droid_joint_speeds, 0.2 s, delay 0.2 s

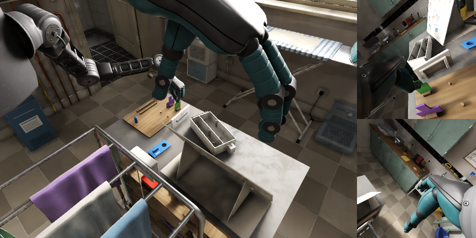R joints 111 13 -76 60 -109 91 -134, 658 -44 663, 0 0 -100, 100 0 0, 96, tips 15 -12 123, 21 106 124, 4 106 125, -13 107 122. L joints -17 28 47 78 72 -67 -68, 327 637 80, 11 -5 -99, -97 21 -12, 0, tips 15 -41 124, 17 -53 126, 6 -44 68, -10 -41 61. Torso joints 543. Base. Camera 697 -222 806, -29 67 -68, 93 37 -3

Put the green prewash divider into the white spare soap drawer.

[0.00, 0.00, 0.00, 0.00, 0.00, 0.00, 0.00, 0.00, 0.000, 0.000, 0.000, 0.000, 0.000, 0.000, 0.000, 0.000, 0.000, 0.000, 0.000, 0.000, -0.08, 0.09, 0.06, 0.36, 0.00, -0.19, 0.32, 1.00, 0.000, 0.000, 0.000, 0.002, 0.005, -0.003, 0.000, 0.000, -0.005, 0.000, -0.003, -0.006, 0.000, 0.000, 0.000, 0.00]
